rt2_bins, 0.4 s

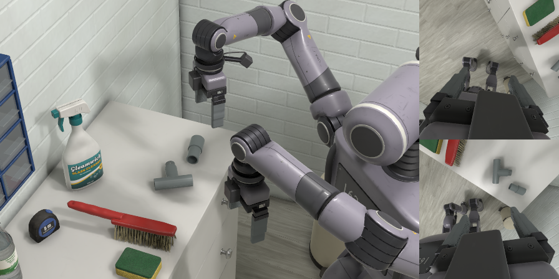R 338 -391 280, 0 0 -100, -3 -100 0, 94. L 400 -55 252, 0 0 -100, 0 -100 0, 94. Camera 869 820 1325, -31 -69 -65, -92 40 0

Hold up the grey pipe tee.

0 137 116 112 128 128 84 0 128 128 128 128 128 128 0
